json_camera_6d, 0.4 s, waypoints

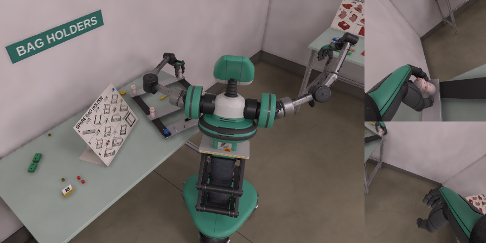R 855 -365 1871, 1 74 68, -39 -62 68, 45, tips 15 17 124, 21 76 125, 4 76 125, -13 77 122, -28 79 109. L -21 -354 2316, 1 75 67, -54 57 -63, 44, tips 15 -17 124, 24 -76 125, 6 -76 125, -10 -41 64, -22 -40 57. Base. Camera 1361, -2 -74 -67
{"right": {"position": [0.855, -0.365, 1.871], "rotation": [-0.922, 0.268, -0.280, -0.388, -0.621, 0.681], "gripper": 0.045, "thumb": [0.015, 0.017, 0.124], "index": [0.021, 0.076, 0.125], "middle": [0.004, 0.076, 0.125], "ring": [-0.013, 0.077, 0.122], "little": [-0.028, 0.079, 0.109]}, "left": {"position": [-0.021, -0.354, 2.316], "rotation": [0.844, 0.352, -0.405, -0.536, 0.566, -0.626], "gripper": 0.044, "thumb": [0.015, -0.017, 0.124], "index": [0.024, -0.076, 0.125], "middle": [0.006, -0.076, 0.125], "ring": [-0.010, -0.041, 0.064], "little": [-0.022, -0.040, 0.057]}, "base": [0.000, 0.000, 0.000]}

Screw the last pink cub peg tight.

{"right": {"position": [0.855, -0.365, 1.871], "rotation": [-0.922, 0.269, -0.279, -0.388, -0.621, 0.681], "gripper": 0.045, "thumb": [0.015, 0.017, 0.124], "index": [0.021, 0.076, 0.125], "middle": [0.004, 0.076, 0.125], "ring": [-0.013, 0.077, 0.122], "little": [-0.028, 0.079, 0.109]}, "left": {"position": [-0.019, -0.354, 2.315], "rotation": [0.976, -0.157, 0.149, 0.216, 0.651, -0.728], "gripper": 0.045, "thumb": [0.016, -0.017, 0.124], "index": [0.024, -0.077, 0.125], "middle": [0.007, -0.076, 0.125], "ring": [-0.010, -0.040, 0.066], "little": [-0.021, -0.039, 0.059]}, "base": [0.000, 0.000, 0.000]}
